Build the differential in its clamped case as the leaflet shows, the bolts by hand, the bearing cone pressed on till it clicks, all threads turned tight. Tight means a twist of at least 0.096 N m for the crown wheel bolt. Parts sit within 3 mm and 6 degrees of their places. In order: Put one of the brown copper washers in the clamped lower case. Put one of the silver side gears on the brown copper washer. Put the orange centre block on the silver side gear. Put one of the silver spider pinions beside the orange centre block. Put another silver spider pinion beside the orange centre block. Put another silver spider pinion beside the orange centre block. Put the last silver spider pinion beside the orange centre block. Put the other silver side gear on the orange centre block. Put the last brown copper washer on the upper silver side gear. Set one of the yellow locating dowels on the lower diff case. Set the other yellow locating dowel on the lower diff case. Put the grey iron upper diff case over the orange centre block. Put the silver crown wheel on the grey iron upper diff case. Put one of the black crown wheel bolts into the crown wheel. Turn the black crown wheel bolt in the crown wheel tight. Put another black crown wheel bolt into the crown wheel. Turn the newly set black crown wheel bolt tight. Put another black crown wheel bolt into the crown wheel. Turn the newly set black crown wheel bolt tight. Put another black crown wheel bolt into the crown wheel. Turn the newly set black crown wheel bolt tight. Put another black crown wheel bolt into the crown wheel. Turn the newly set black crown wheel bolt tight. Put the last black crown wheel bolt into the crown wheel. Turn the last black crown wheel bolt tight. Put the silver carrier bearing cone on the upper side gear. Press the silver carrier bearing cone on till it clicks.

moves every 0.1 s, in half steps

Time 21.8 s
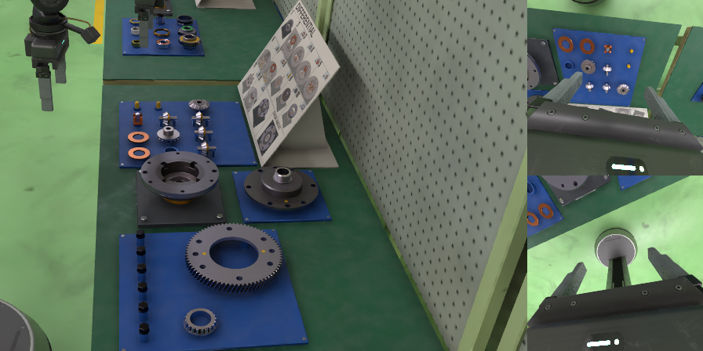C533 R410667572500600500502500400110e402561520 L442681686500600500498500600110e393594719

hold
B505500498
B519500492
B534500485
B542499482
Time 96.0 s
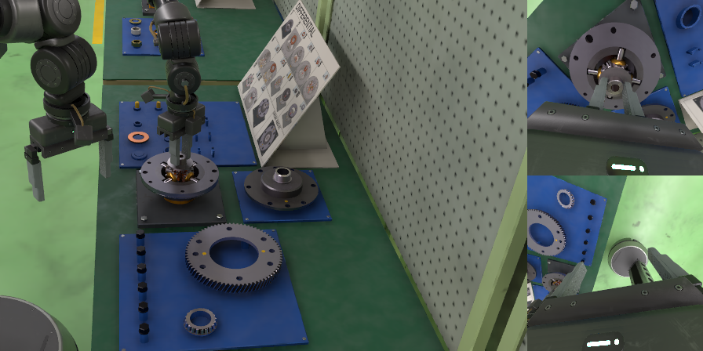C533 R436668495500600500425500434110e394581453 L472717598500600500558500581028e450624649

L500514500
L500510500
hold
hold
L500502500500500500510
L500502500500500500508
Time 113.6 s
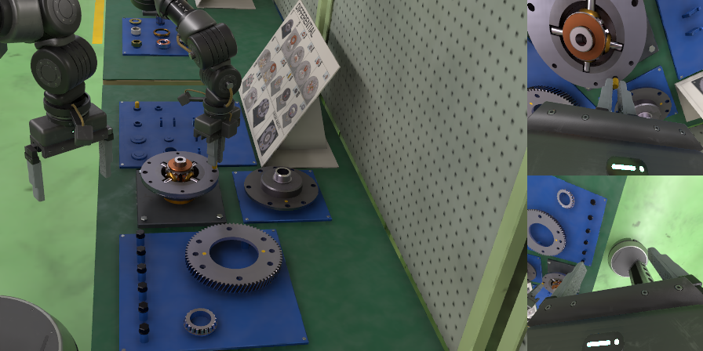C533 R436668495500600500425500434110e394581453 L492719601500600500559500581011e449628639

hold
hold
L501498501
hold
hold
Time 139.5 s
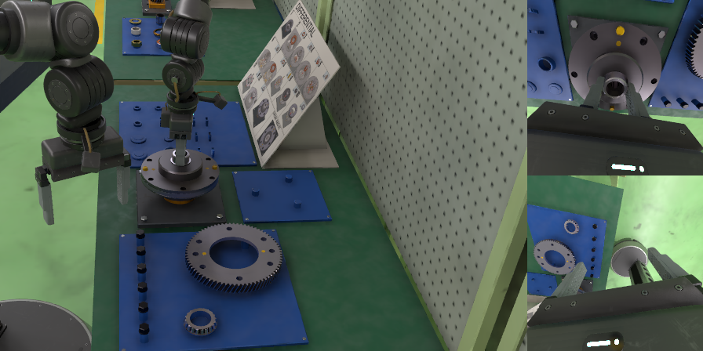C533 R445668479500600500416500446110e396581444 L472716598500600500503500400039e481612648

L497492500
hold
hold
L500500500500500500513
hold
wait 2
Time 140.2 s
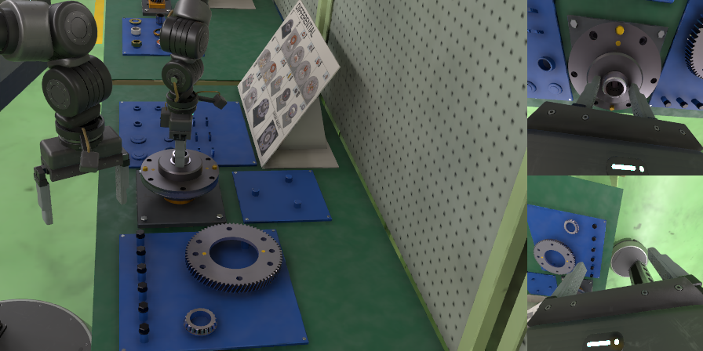C533 R444668479500600500416500446110e396581444 L472716598500600500503500400052e481612648

hold
hold
hold
R510506505499516499500 L497474500500500503500e496474504
R519516510496534498496 L499452499500500508500
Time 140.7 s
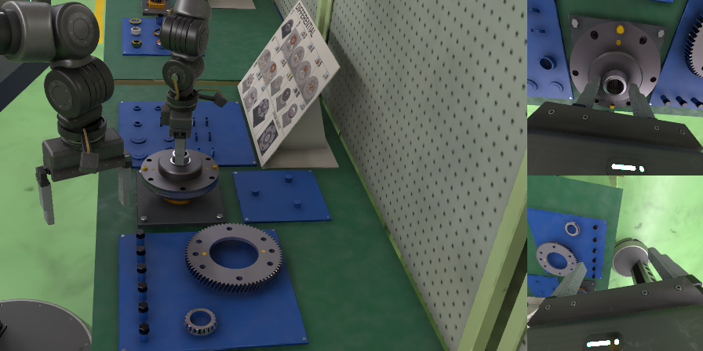C533 R446669480501600499412500452110e397582444 L472713598499600500503500400052e481611648

R533526516496554498500 L506450492499494511500
R541530519493568498494 L515468487500486508503
R546534521493576498500 L527484479500476508500
R546534521492576500497e567506539 L533494473500470508505
R546536521492578500500e567510542 L536500471500468508500
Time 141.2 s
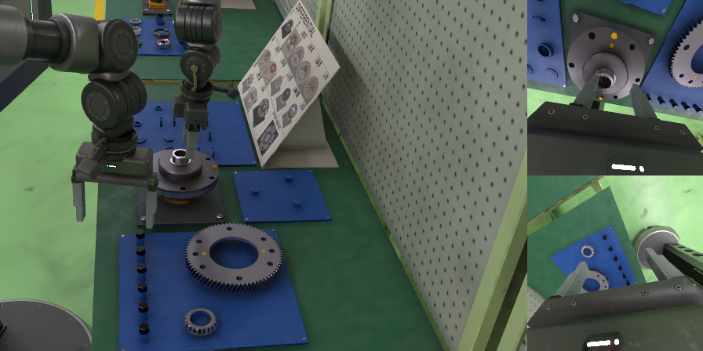C533 R456677484498600493401499512101e412584452 L478707593491600498521500402057e480607648

R544536522493578501500e566514543 L536502468498468507500
R541536522493578501500 L536502468498468507500
R541534522494578503495 L536500468497468505504
R543534524493578504500 L536500468495468507500
R543536524494576505500 L536500468495468507500
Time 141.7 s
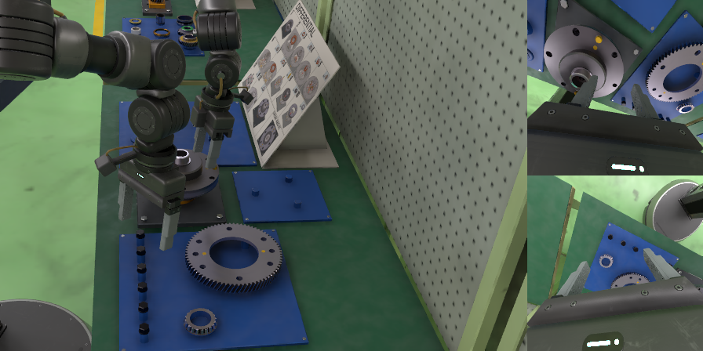C533 R467686490489599491431500573096e428590462 L487707584486599492547500412061e481611644

R544536525494576505500 L537500467495466507500
R544536525497576505495 L537500467497468505504
R542536526497578505500 L536502468496468504500
R541536525497578505500 L534502469496468504500
R542534526498578507500 L533506471494468505500
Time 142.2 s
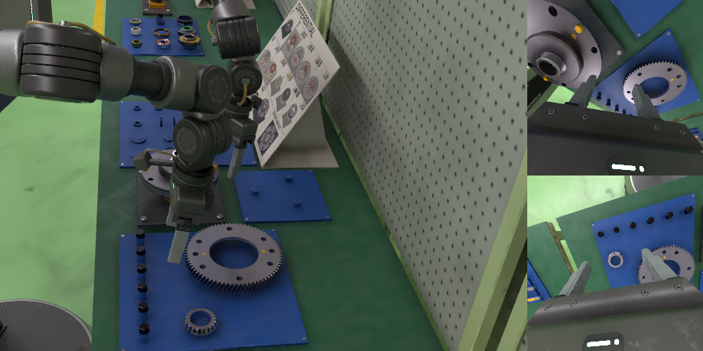C533 R478695497479598499494500600091e441602472 L496708576484597484571500429065e481616640

R544534528501576507495 L531510472494468505504
R544536528501576507500 L530516473493468504500
R544538528503578506500e522546521 L527522476493468504500
R542540526503578506500e517538519 L525524477493466504500
R541540525504576504495e511542509 L522528480494468503503
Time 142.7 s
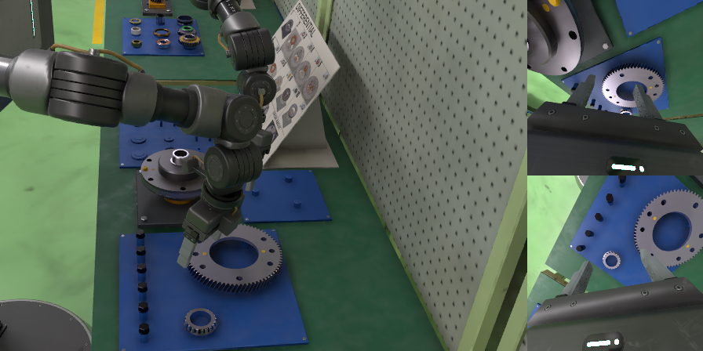C533 R489705504478596516559500581081e448614479 L503713570486596474588500453072e482624638

R537542523504576504500 L518532481494468503500
R536546522505578503500 L518536484493468501500
R533550519505578503500 L516538485493470501500
R532552517507578502495 L515536487493474501503
R529552514508576500500 L510530491494478503500e498524504
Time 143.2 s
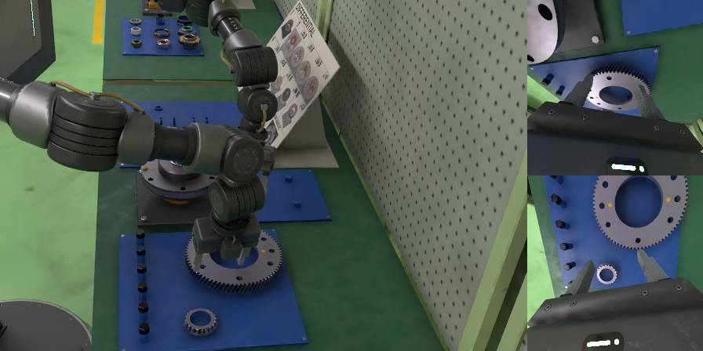C533 R498718509491594532597500525076e447629476 L508722566492594466597500476075e482634639

R526552511508572500500 L509524492496480501500
R521542511507560499500 L506518495497484500500
R515530508504542499500 L504514496497490500500
R508514503501522499500
hold
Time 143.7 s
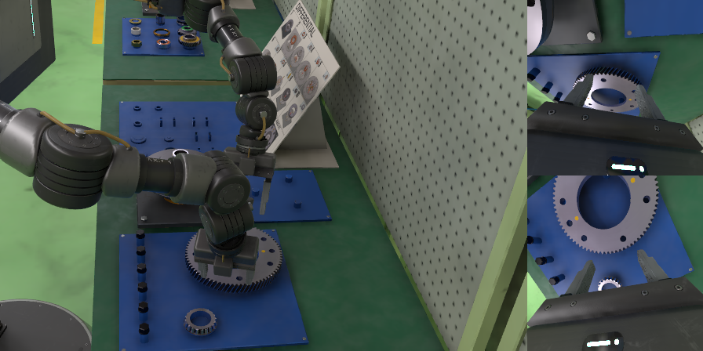C533 R502726511505593537599500486076e443640470 L509726565495593463599500486075e481638639

hold
hold
hold
R500522503 L500522500
R497544505 L501546501
R495562507 L500562500
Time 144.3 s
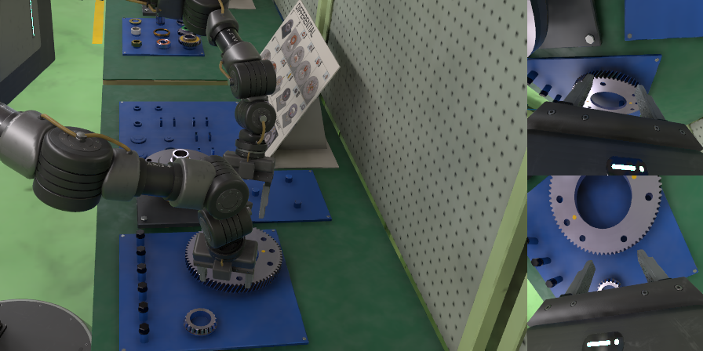C533 R502730511505593537599500487076e443643471 L509730565494593463599500486075e481641638

R498560504 L501560499
R500550503 L499548496
R500534503 L499534499
R501518510 L498516491
R502506517 L496508487
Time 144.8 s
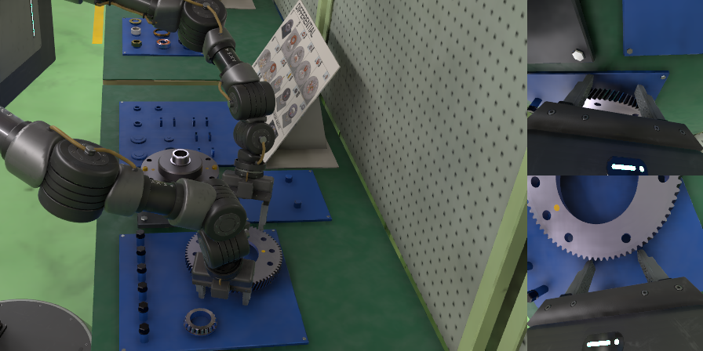C533 R502741513505593537599500487076e443650475 L509741564494593463599500486075e479648635

R503500519 L498500483
R502500517 L498500483
L497498484
hold
hold
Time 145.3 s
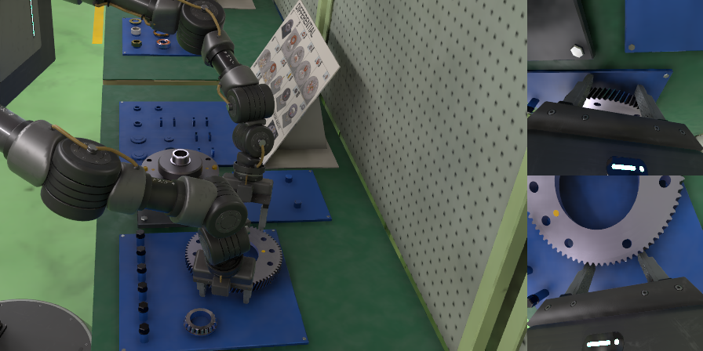C533 R502741514505593535599500486076e444650476 L509741563495593465599500486075e479649632

R503486516 L497486484
R503474516 L497472484
R503454516 L497452484
R499434517 L494432484
R499414517e498450480 L494414484
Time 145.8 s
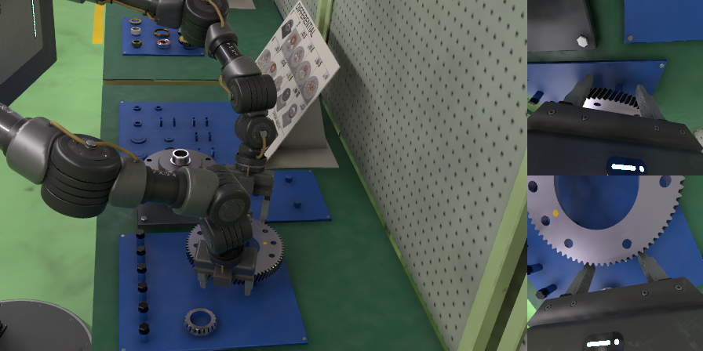C533 R502734514504594534599500486076e444646474 L509734563495594466599501486075e480644634

R500400518e498442480 L495400486
R500392518e494440478 L495392486
R497396524e495444483 L492394491e507430523
R488406543 L481404512e509442546
R474422564 L467420532e505454568
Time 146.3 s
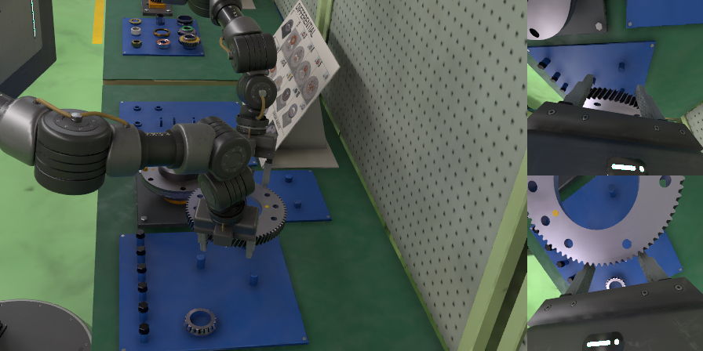C533 R501712517504594534599501486076e443633469 L507711566495594466599500487075e482629641

R461448586 L455450554
R456470598 L451472565
R455486602 L448486571
R453488601 L448488571
R453488601 L447488569
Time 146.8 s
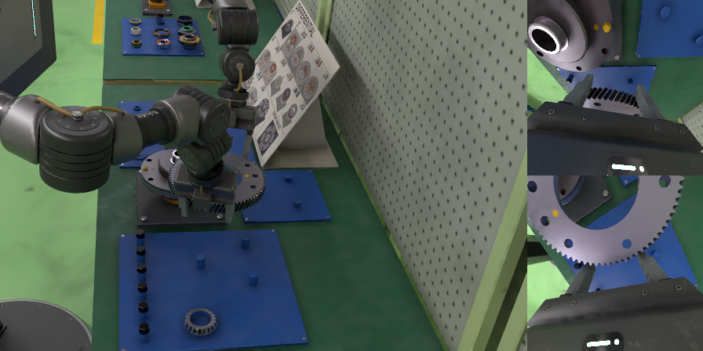C533 R489708537504594534599501486076e444633470 L496708586495594466599500487075e481627664

R452488599 L447486569
R451486601 L445486571e475494589
R451486601 L445488571
R452488602 L447490572
R453490601 L448490571
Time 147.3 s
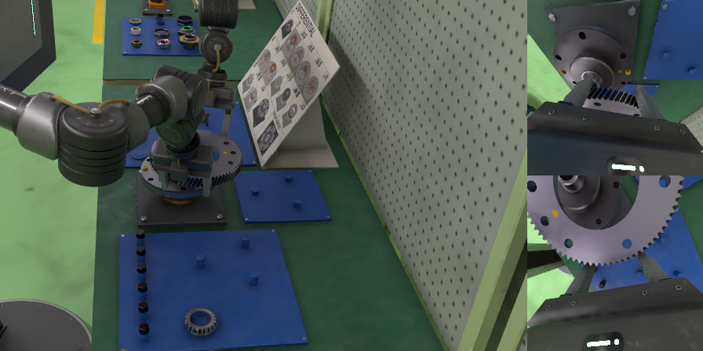C533 R477708558505594534599500486076e448636479 L484708607495594465599500487075e474627687

R454492598e523506552 L448494568
R457498590 L451500562
R466516570 L462518542
R480532550 L475534520
R491540529 L486542499e492526510
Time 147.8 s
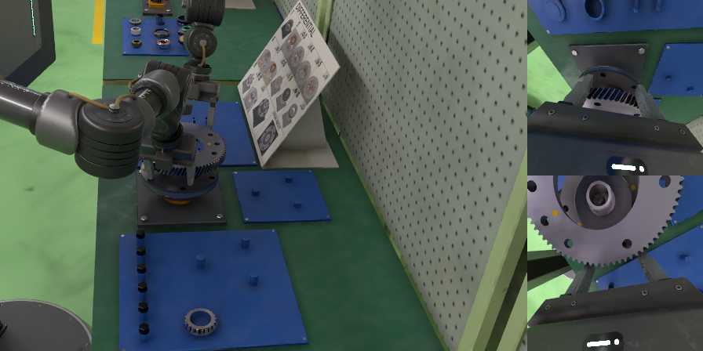C533 R469715573504594534599500486076e452641490 L476715622495594465599500487075e465630702

R498538518 L493538490e500522497
R499528514 L495528486
R499516514 L495516486
R498502515 L495504486
R499494514
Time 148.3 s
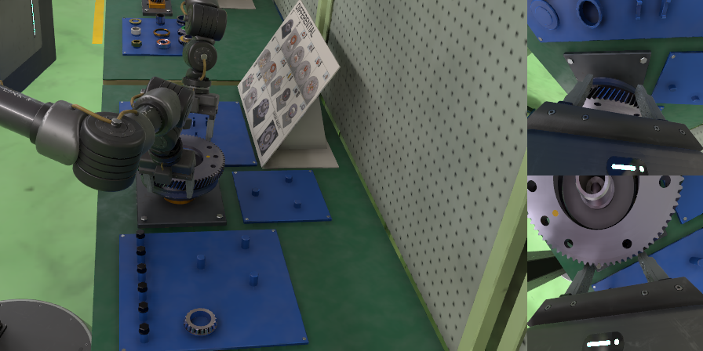C533 R469722573504594534599500486076e451647491 L476722622495594465599501487075e465635702

hold
hold
R499490514507500496500 L495492486495502497500
R499492514506500495500 L495496486
R499496514 L495498486
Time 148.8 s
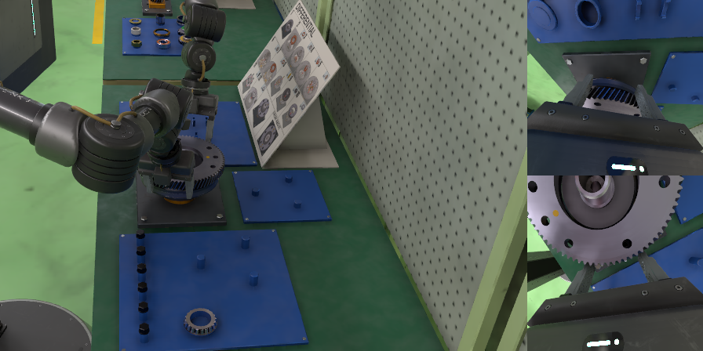C533 R469723573506594534599499486076e451647491 L476723622496594465599499487075e465635702

R499498514 L495500486493502498500
R499496514
hold
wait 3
R501492513 L498492486
R499494514 L498494486494504500500
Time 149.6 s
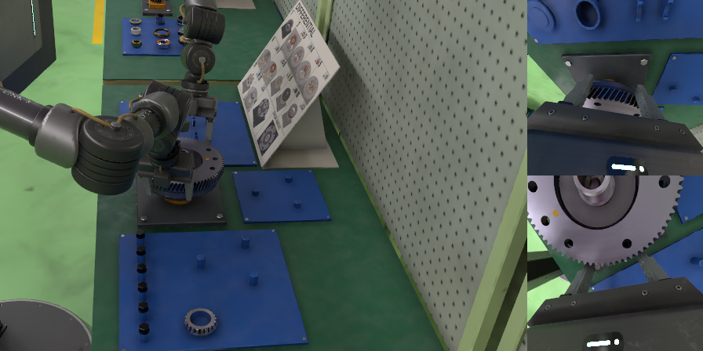C533 R469724573506594534599499486076e451648491 L475724622496594465599499487075e464637702

R499494514 L498496486
R499494514
L495492486
L495492486
hold
